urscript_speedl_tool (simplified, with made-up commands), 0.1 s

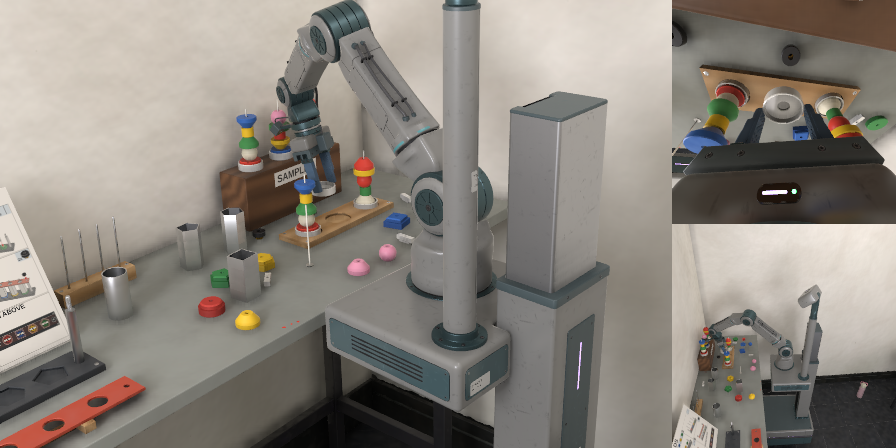R -61 693 1906, 23 96 -12, 47 -1 88, 57. Base. Camera 789, -2 39 92, 100 5 0

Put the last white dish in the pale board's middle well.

speedl(in_tool([-0.053, 0.001, 0.087, 0.00, 0.00, 0.00]), a=5)
rq_move(146)
set_base([0.000, 0.000, 0.00])
